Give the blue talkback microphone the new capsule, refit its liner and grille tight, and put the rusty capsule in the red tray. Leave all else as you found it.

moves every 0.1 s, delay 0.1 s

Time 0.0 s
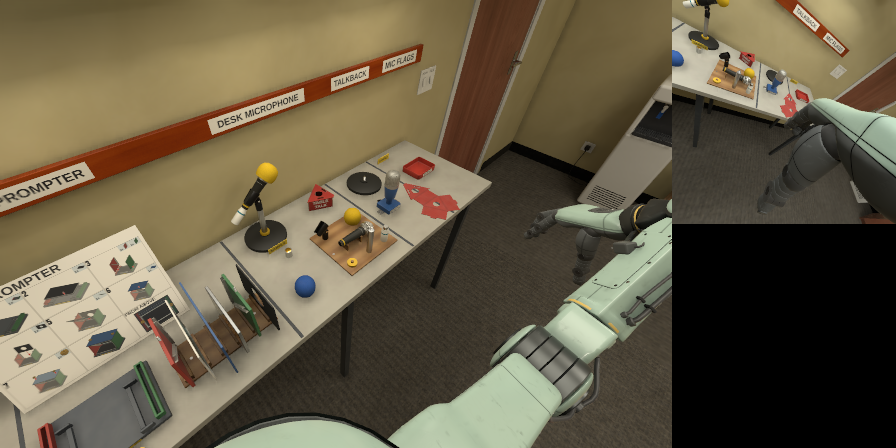C545 R623634360500600500471500596115t519487648i527625649m505626650r484626645e571614291 E483545

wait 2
Ri501500500m501500500r500488501
Ri502500500m502500500r500451492
Ri503500500m502500500r502430465
Rm502500500r503439438
Rr504471444
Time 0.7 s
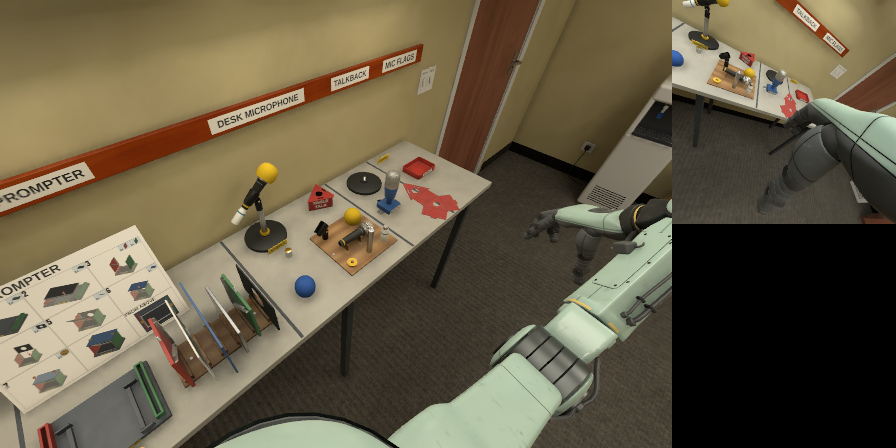C545 R623634360500600500471500596115t519487648i529625649m507626650r483577636e571614291 E483545

hold
hold
hold
R500497500r500500499
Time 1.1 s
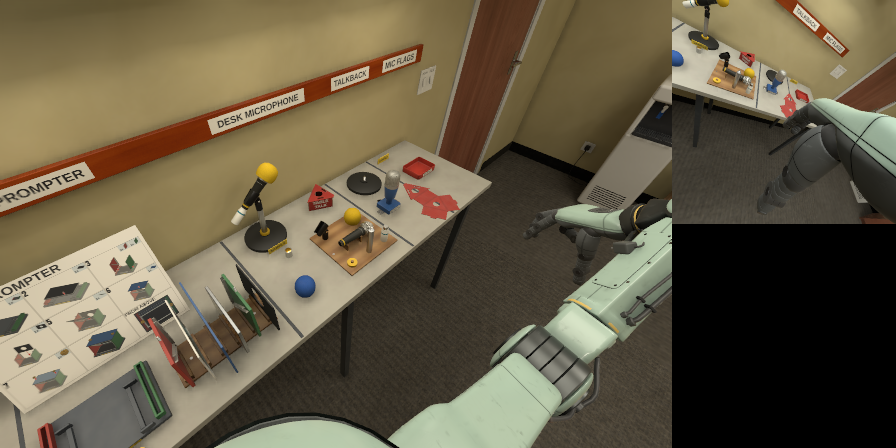C545 R623634360500600500471500596115t519487647i530625649m508626650r487548581e571614291 E483545

R500490500e500491500
R500482500e500483500
R499477500e500479500
R499477499e500479500
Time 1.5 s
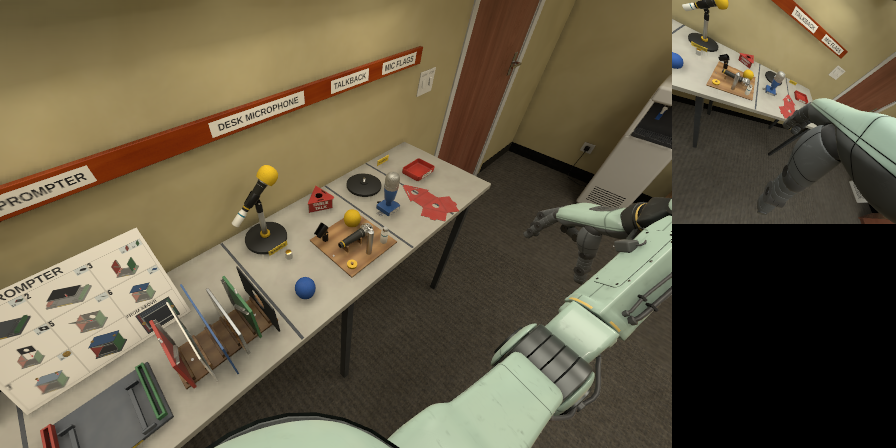C545 R623633361500600500471500596115t519487647i530625649m508626650r487548580e572612291 E483545

R499479500e500479500
R500481500e500480500
R500487500e499483499
R500494500
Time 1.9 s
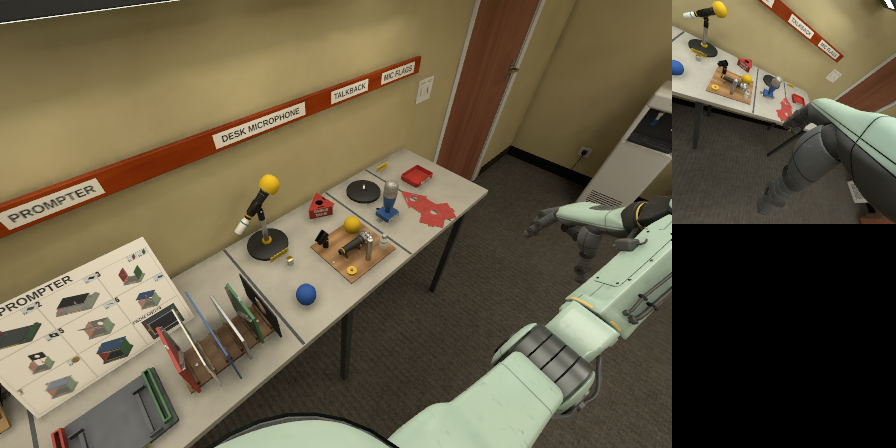C545 R623633361500600500471500596115t519487647i530625649m508626650r487548580e572612291 E483545

hold
hold
hold
hold
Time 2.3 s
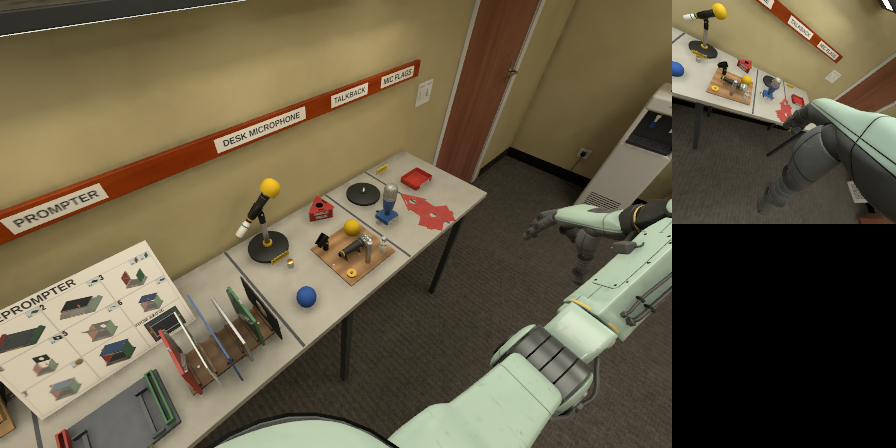C545 R623634361500600500471500596115t519487647i530625649m508626650r487548580e571614291 E483545

hold
B500500497
B500500493
B500500487
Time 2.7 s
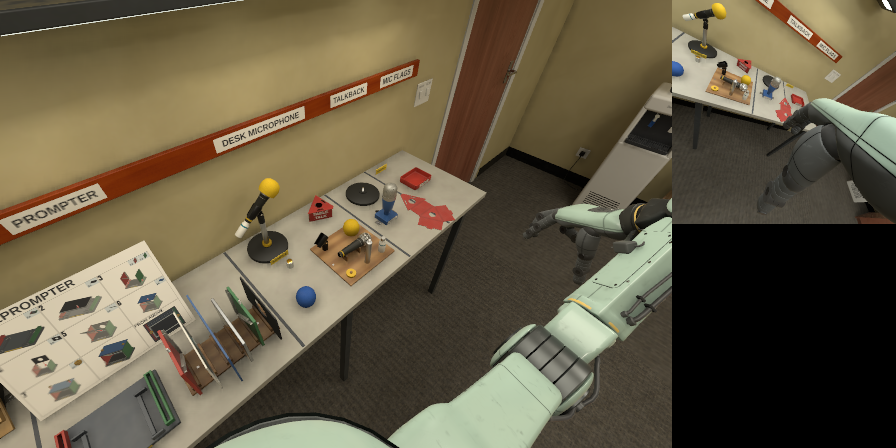C545 R623634361500600500471500596115t519487647i530625649m508626650r487548580e572614291 E483545

B501500482
B501500477
R501500499 B500500472
B500500467
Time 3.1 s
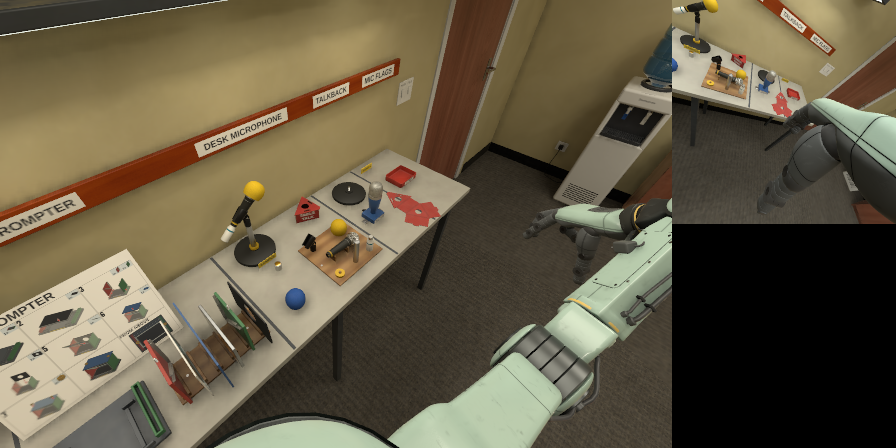C545 R623634360500600500471500596115t519487647i530625649m508626650r487548580e572614291 E483545

B501500463
B501500459
B501500455
B501500451
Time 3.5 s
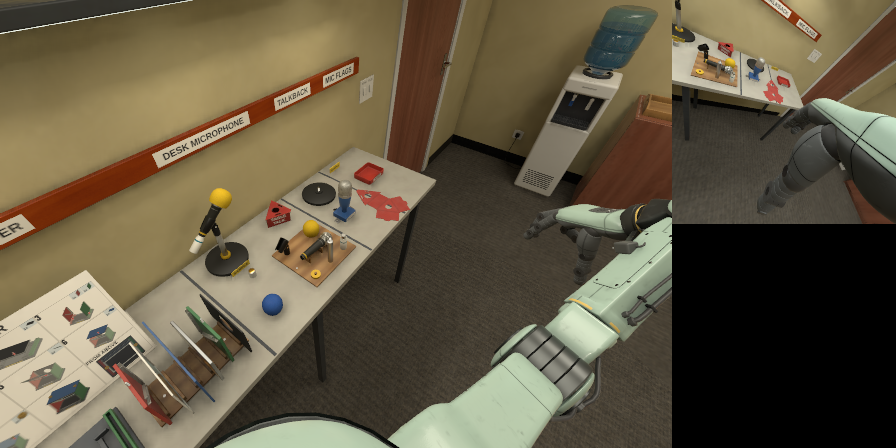C545 R623634360500600500471500596115t519487647i530625649m508626650r487548580e570614292 E483545

R500500499 B501500448
B501500445
B502500441
R500499499 B502500438
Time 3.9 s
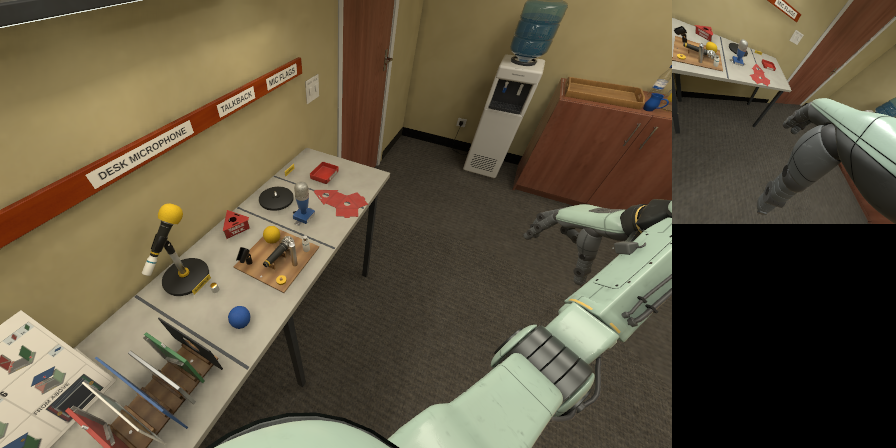C545 R623634360500600500471500596115t519487647i530625649m508626650r487548580e570614292 E483545

B501500437
B501500435
B502500433
B502500432
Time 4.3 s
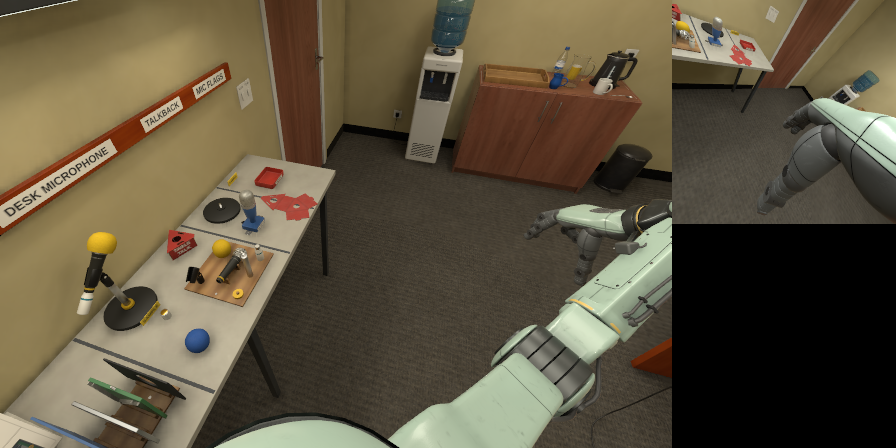C545 R623634360500600500471500596115t519487647i530625649m508626650r487548580e570614292 E483545

B501500432
B501500432
B502500432
B502500432
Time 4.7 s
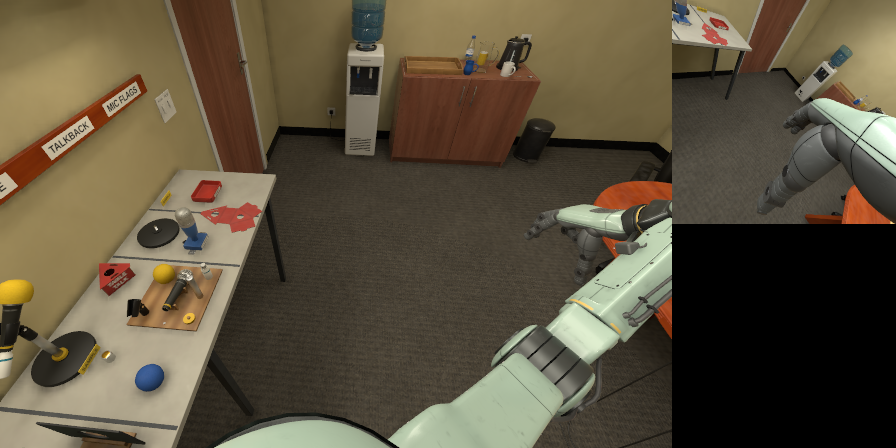C545 R623634360500600500471500596115t519487647i530625649m508626650r487548580e572614291 E483545

B501500433
B501500434
B501500436
B502500437
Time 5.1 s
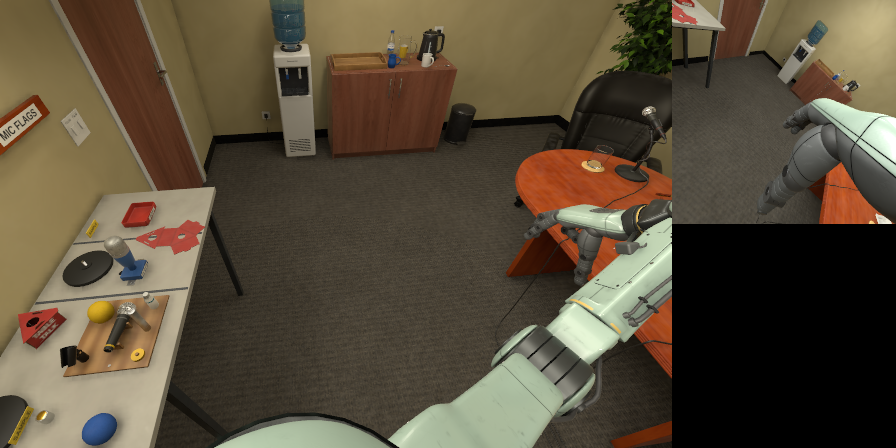C545 R623634360500600500471500596115t519487647i530625649m508626650r487548580e570614292 E483545

B502500440
B501500443
B501500446
B501500449
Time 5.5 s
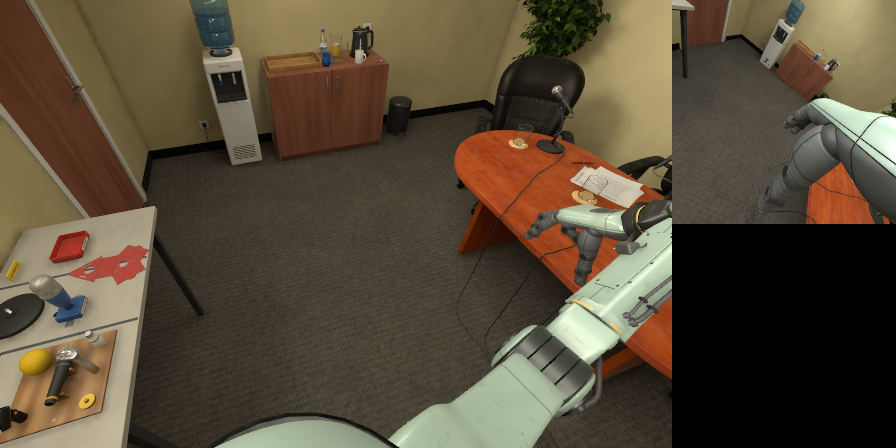C545 R623634360500600500471500596115t519487647i530625649m508626650r487548580e570614292 E483545

B501500453
R499500501 B501500457
B501500461
B501500465
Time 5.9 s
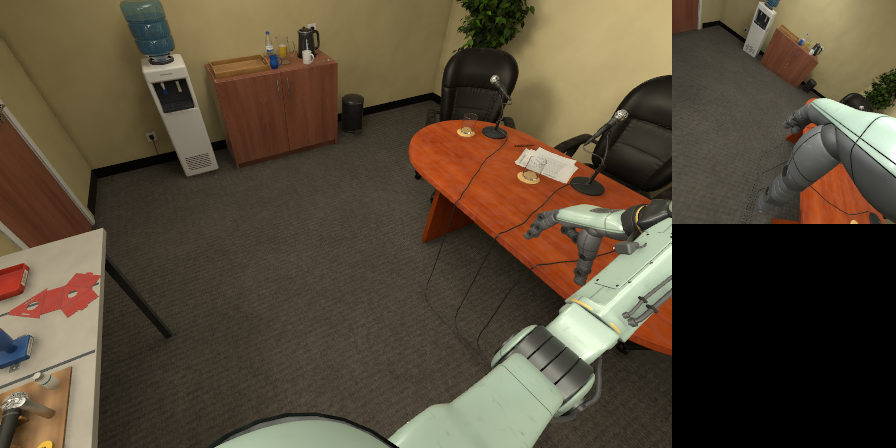C545 R623634360500600500471500596115t519487647i530625649m508626650r487548580e571614292 E483545

B501500470
B501500475
B500500480
B500500485
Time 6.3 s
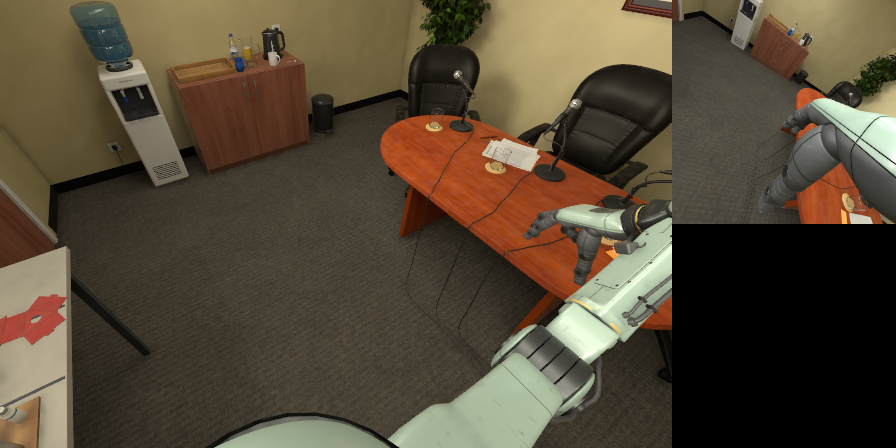C545 R623634360500600500471500596115t519487647i530625649m508626650r487548580e571614291 E483545

R498499501 B500500490
B500500495
B502500500
B506500504
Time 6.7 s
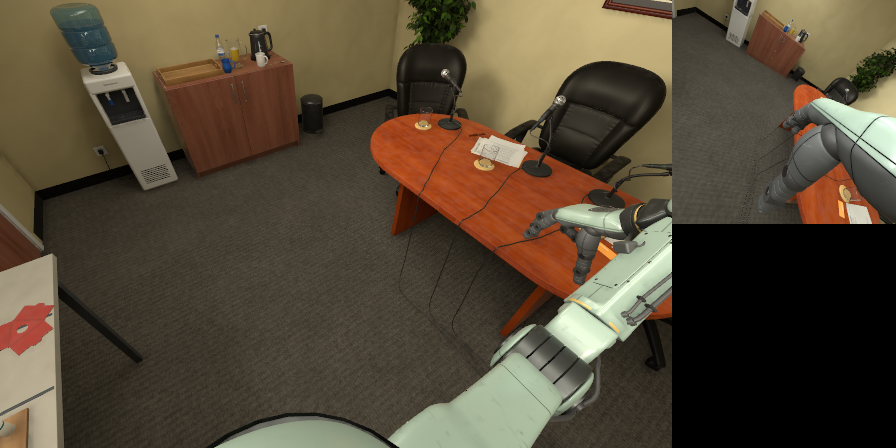C545 R623633361500600500471500596115t519487647i530625649m508626650r487548580e571614291 E483545

B512500509
B519500513
B525500517
B530501521
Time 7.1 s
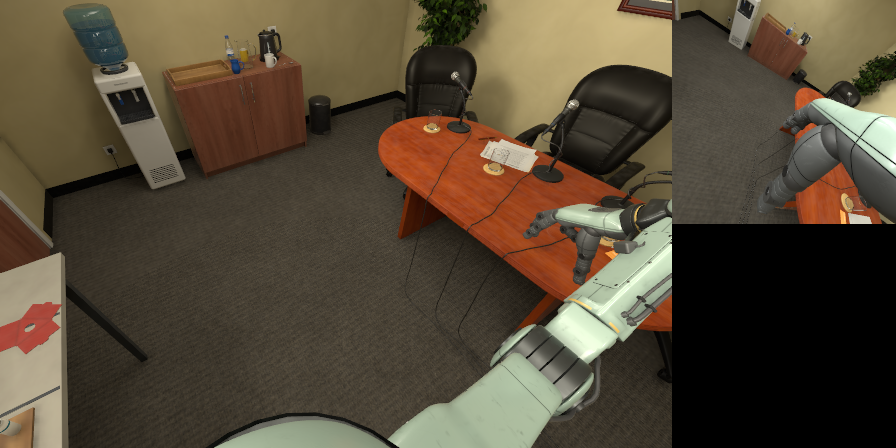C545 R623633361500600500471500596115t519487647i530625649m508626650r487548580e571614291 E483545

R498501502 B535501525
B540501526
B545501529
B549501533
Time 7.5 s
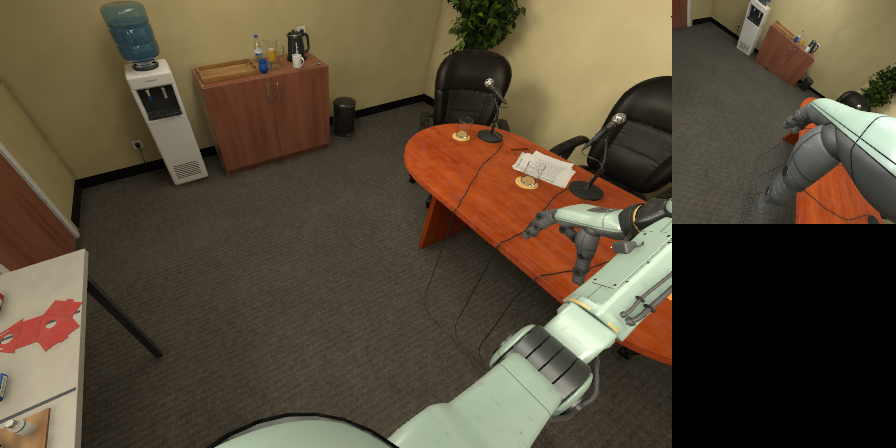C545 R622634361500600500471500596115t519487647i530625649m508626650r487548580e573614288 E483545

B553502536
B556502538
B558502539
R499499500 B560502540
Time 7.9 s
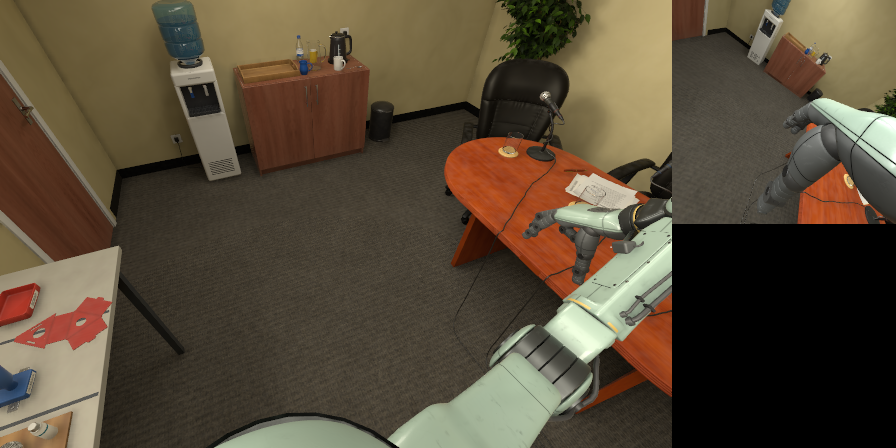C545 R622634361500600500471500596115t519487647i530625649m508626650r487548580e573614287 E483545

B562503542
B563503543
B563503542
B563503541
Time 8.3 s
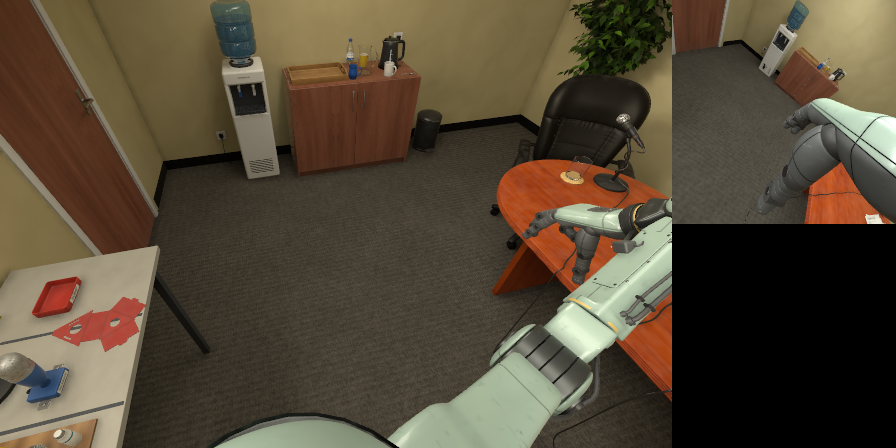C545 R622634361500600500471500596115t519487647i530625649m508626650r487548580e571614291 E483545

B563503541
B561502540
B558502538
B556502538
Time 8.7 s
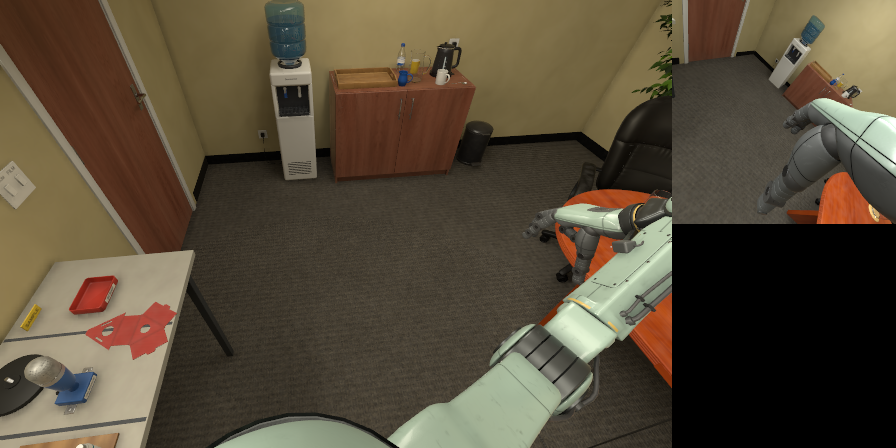C545 R623634361500600500471500596115t519487647i530625649m508626650r487548580e573614287 E483545

B553502536
B550502533
B546502531
B541502527
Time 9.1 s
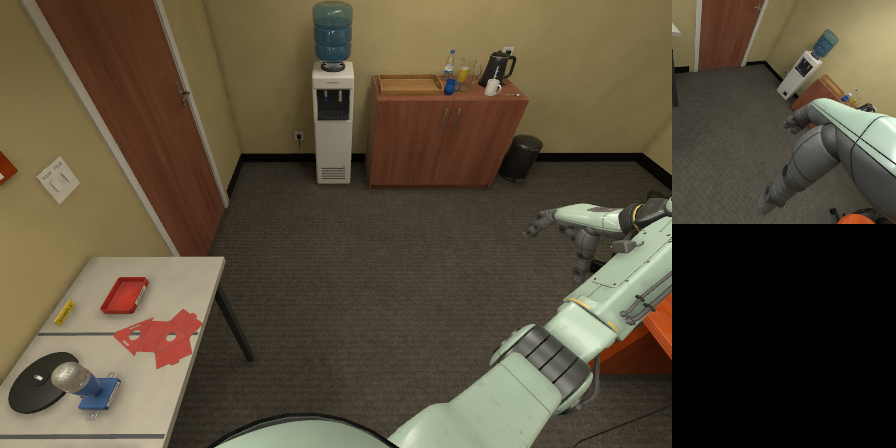C545 R623634361500600500471500596115t519487647i530625649m508626650r487548580e571614291 E483545

B536501523
B531501519
R501499497 B525501517
B519501513
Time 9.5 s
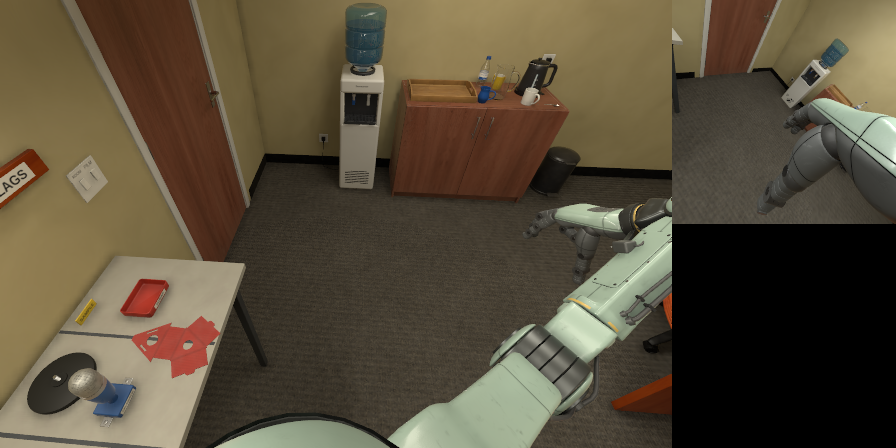C545 R623634361500600500471500596115t519487647i530625649m508626650r487548580e571614291 E483545

B514501509
B508501505
hold
hold
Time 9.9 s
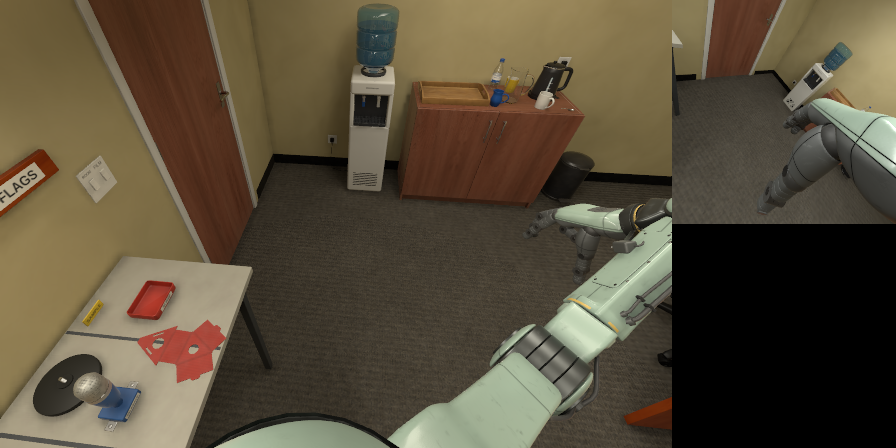C545 R623634360500600500471500596115t519487647i530625649m508626650r487548580e572614290 E483545

R501499498
hold
R499500501
hold
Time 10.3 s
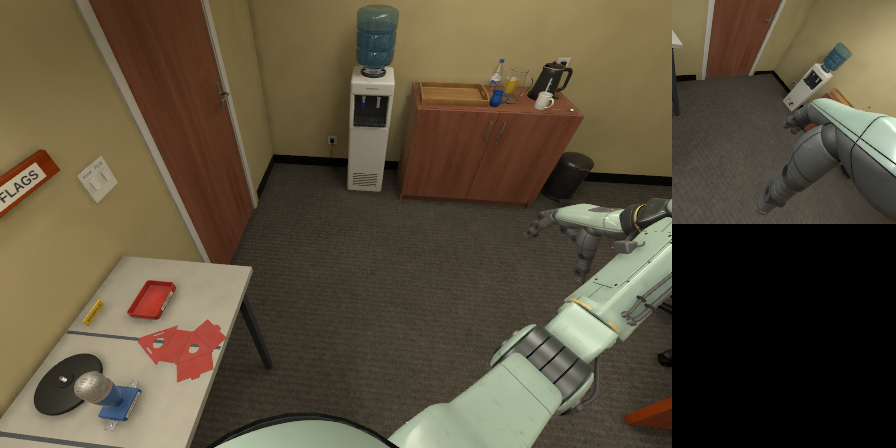C545 R623634361500600500471500596115t519487647i530625649m508626650r487548580e572614291 E483545

hold
hold
B500500500
E512502
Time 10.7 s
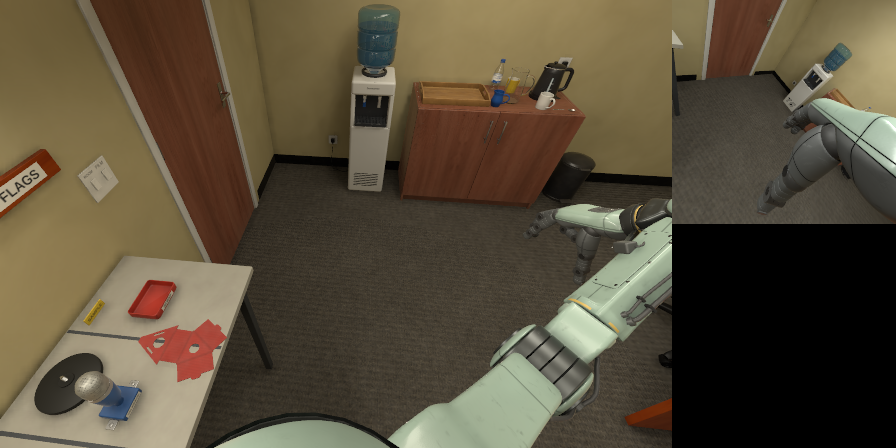C545 R623634361500600500471500596115t519487647i530625649m508626650r487548580e571614291 E483545

E537506
E569511
E601516
E625520
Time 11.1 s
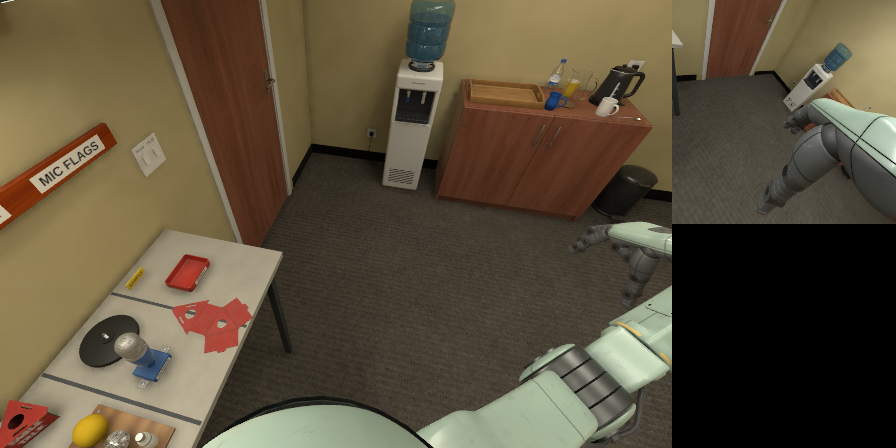C547 R651633326500600500496500600115t519487647i530625649m508626650r487548580e584613271 E497547

E638522
E640523
E628521
E605517
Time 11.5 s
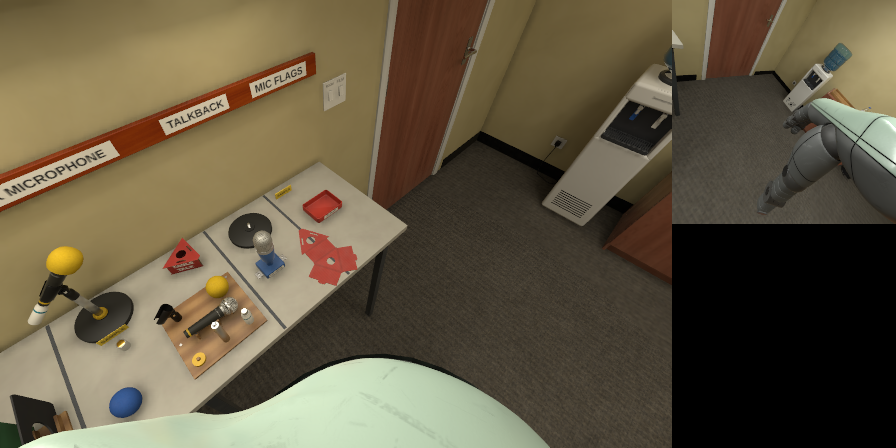C552 R679631236500600500547500588115t519487647i530625649m508626650r487548580e593611223 E528552

E572512
hold
hold
hold
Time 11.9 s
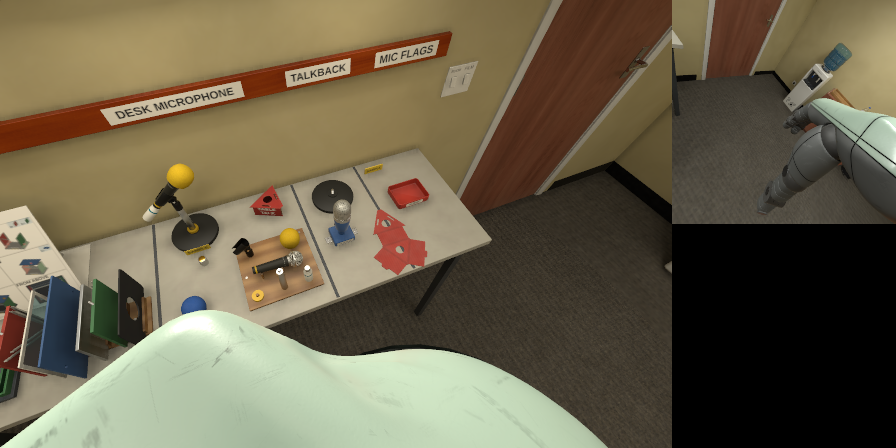C555 R671630181500600500572500569115t519487647i530625649m508626650r487548580e586610196 E546555

hold
hold
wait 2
R495500509500500499500t500503501i500494501m500497500
R490501518499500497500t500506501i500491501m500493500
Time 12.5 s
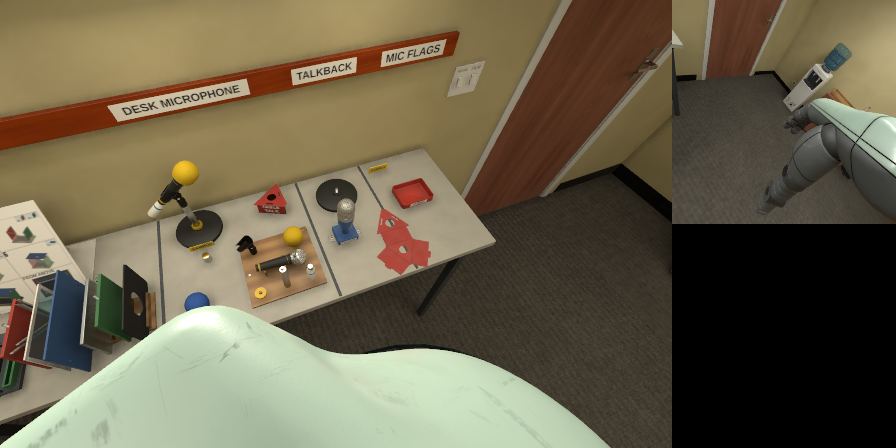C555 R670630181500600500573500569115t519487647i530625649m508626650r487548580e586610195 E546555

R485503527498499496500t500509501i500489500m500490500
R482503533499499495500t500511500i500490500m500489500
R479504539499499495500t500511500i500490500m500489500
R477505542499498494500t500511500i500495500m500489500
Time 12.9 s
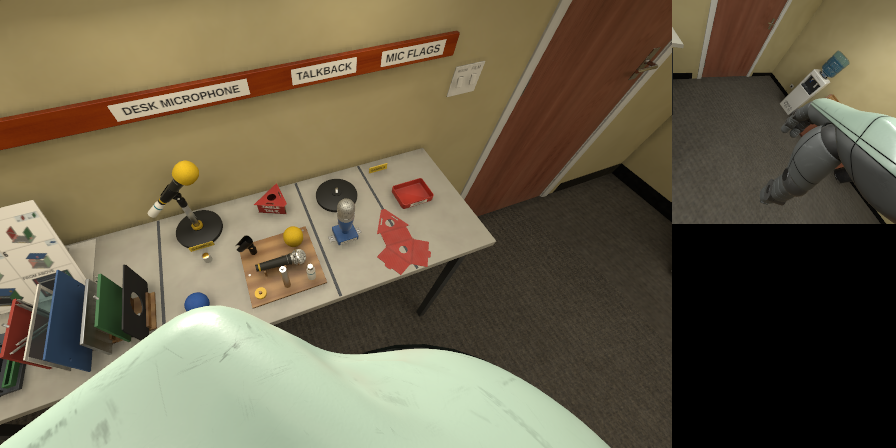C555 R663631196509600497572496569092t520500649i530609650m508612650r487548580e578627204 E546555

R475505544499498494500t500505500i500496500m500495500
R475505546500498494500t500505500i500497500m500495500
R475505547500497494500t500508500i500495500m500496500r500500499
R474506547501497494500t500501500i501500500m500499500r499500500
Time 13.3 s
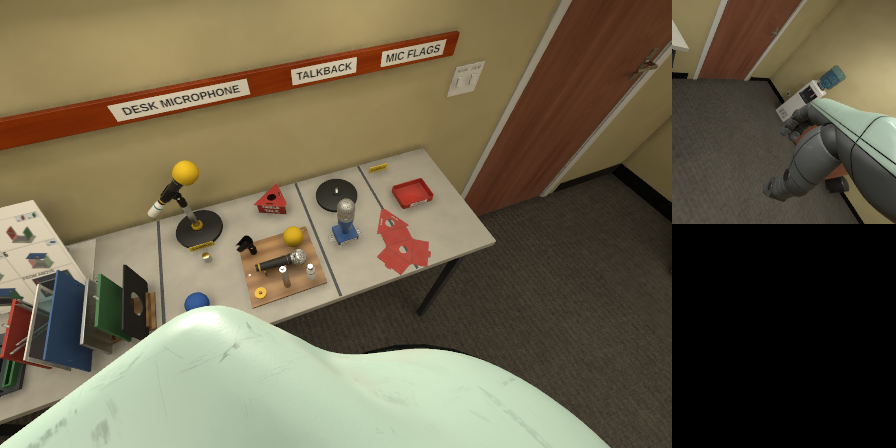C555 R652634216520598496569489572077t520508649i530604650m508604650r487548580e568641216 E546555

R475506546501498494500t500502500i500499500m500499500
R475506546502497494500t500498500
R475505546502497495500
R475505545503497495500r501500500
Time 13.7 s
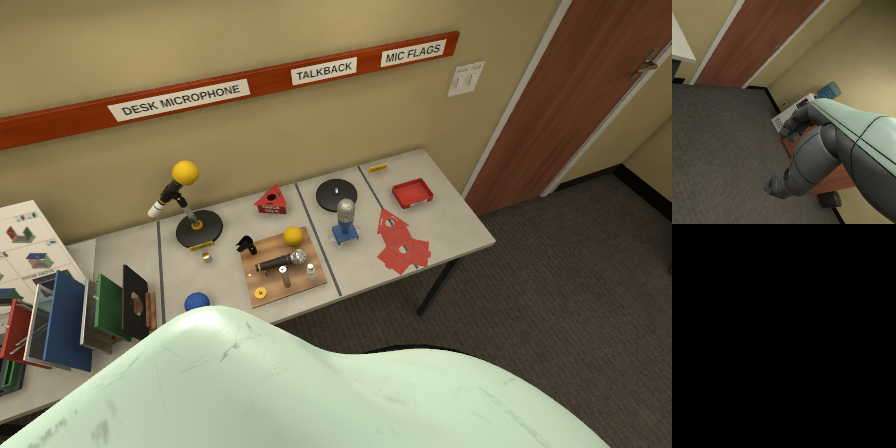C555 R643636234528596498565482574076t520509649i530604650m508604650r486548580e559650224 E546555

R475505545503497495500
R475505545503496496500
R475506545504496496500
R476506545505497497500
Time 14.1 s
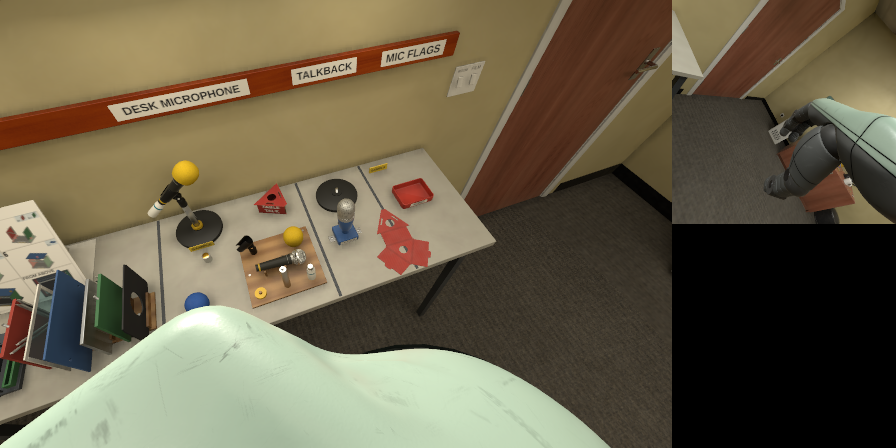C555 R631638257536593504559474576076t520509649i530603650m508604650r487548580e543659236 E546555

R475505545505497497500
R475505544505496498500
R474505544505496499500
R473505543505496499500
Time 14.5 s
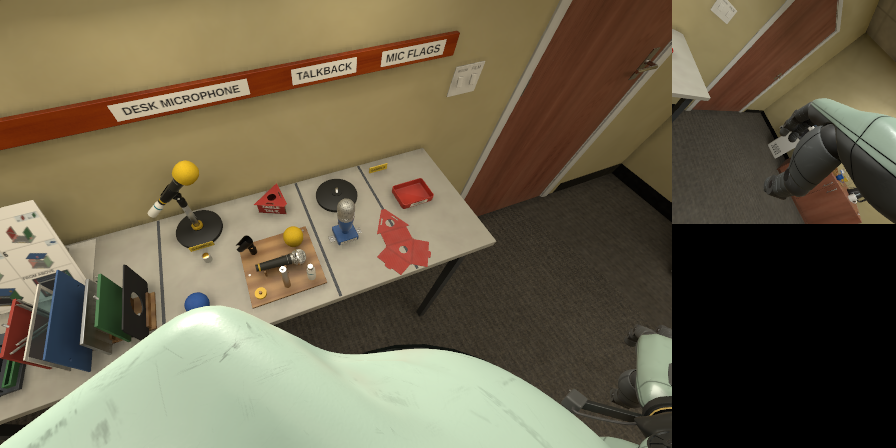C555 R620640278539591512555467577076t520509649i530603650m508604650r487548580e529663242 E546555

R472505542506496500500
R471505542506496501500
R470505541505496501500
R469505540505497502500
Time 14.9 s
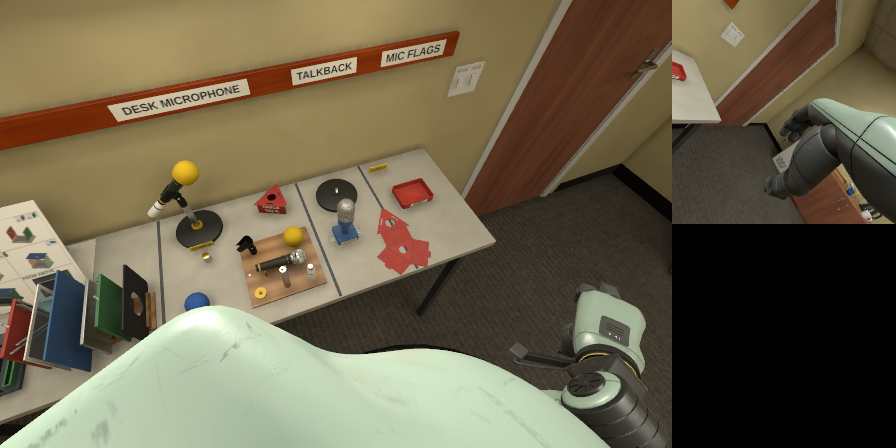C555 R607642297538590521551461577076t520509649i530603650m508604650r487548580e517664244 E546555

R468505539505497503500
R467505539504496503500
R466505538504496504500
R466504537504497504500
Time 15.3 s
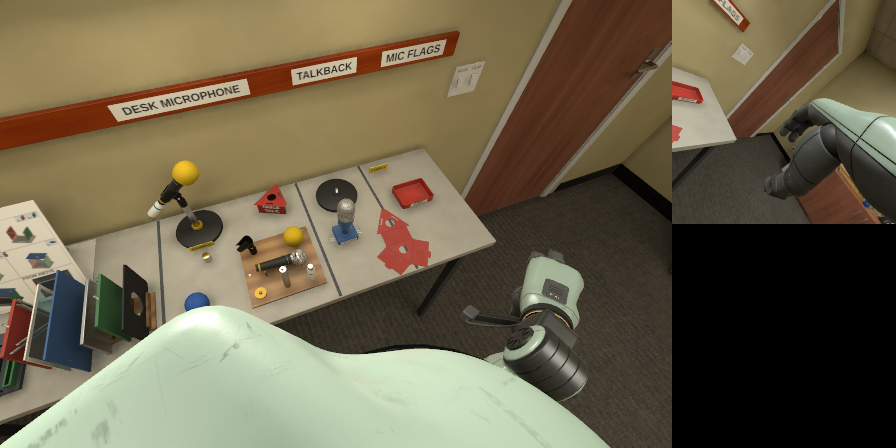C555 R594644313533590527549459577076t520509649i530603650m508604650r487548580e511665243 E546555

R465504536503498505500
R464504536502497506500
R464505536501497506500
R464505536501498506500
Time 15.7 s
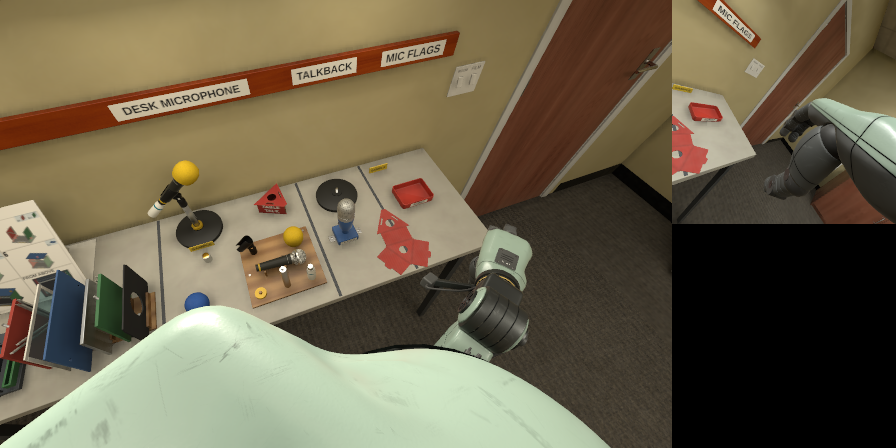C555 R577646330525592531550460577076t520509649i530603650m508604650r487548580e508665242 E546555

R464504536501499506500
R464504536500499507500
R463504536498499507500
R463504536497499506500
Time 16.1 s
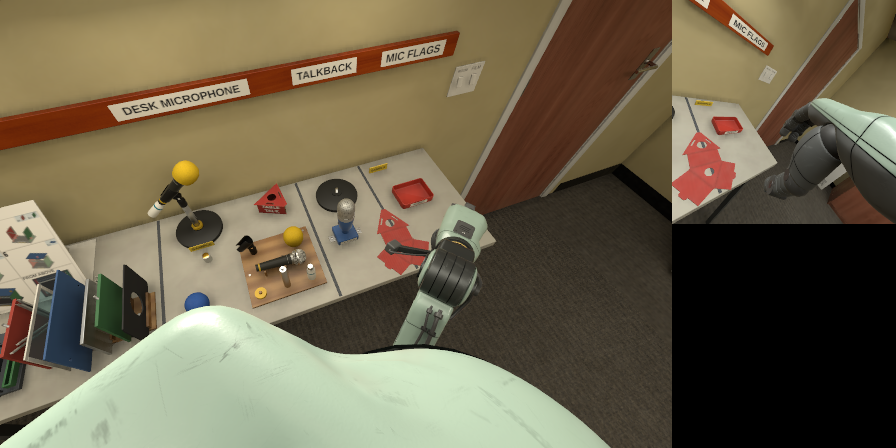C555 R558649348515594530553467578076t520509649i530603650m508604650r487548580e512665249 E546555

R464504536497499505500
R464504536497499505500
R463504536496499505500
R463504537495499505500
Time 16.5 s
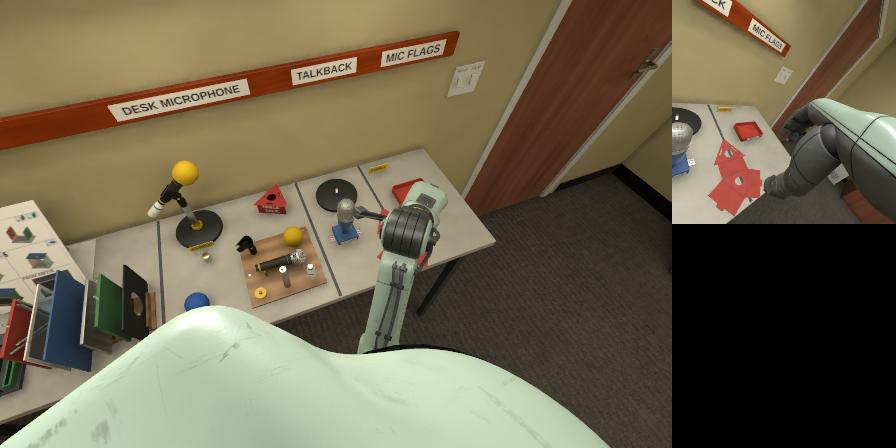C555 R544651362508596525554474580076t520509649i530603650m508604650r487548580e513663259 E546555

R464504537494499504500
R464504537494499503500
R463504536494499503500
R463504536494500503500
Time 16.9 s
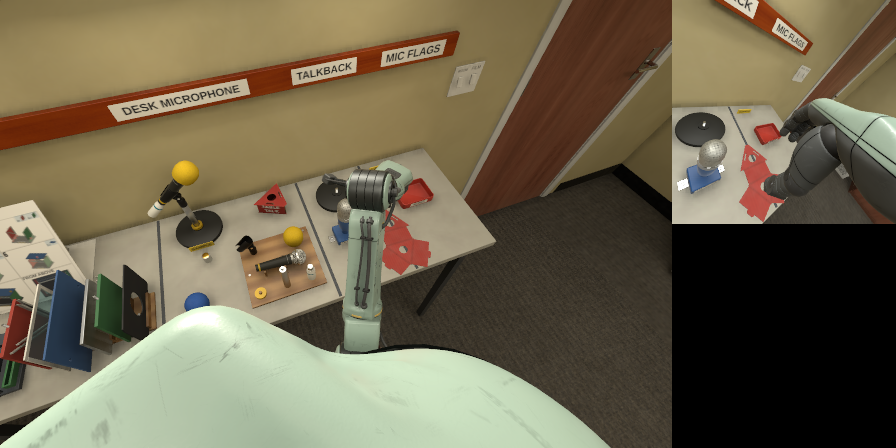C555 R525653381502599515554487583076t520509649i530603650m508604650r487548580e509657280 E546555

R467507533495500502500
R471512529495500501500
R478518522495500501500
R485522515496499501500
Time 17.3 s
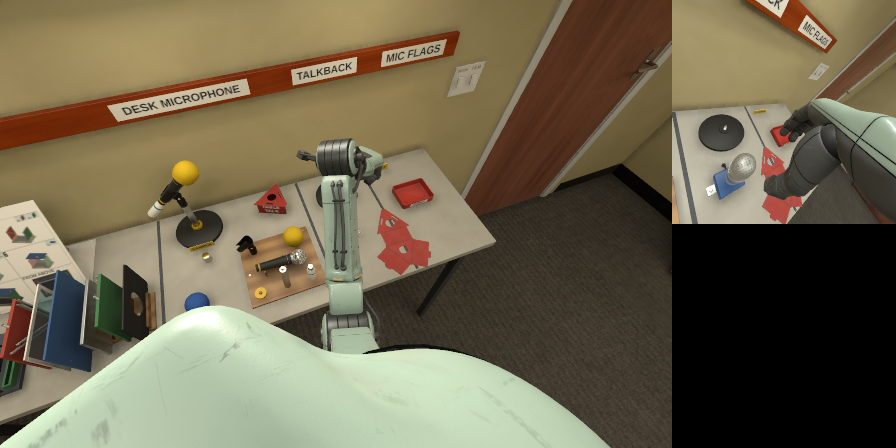C555 R512659393500600505555495583076t520509649i530603650m508604650r487548580e504651292 E546555

R492523509497499500500
R496522504498500500500
R499518501498500500500
R500513500
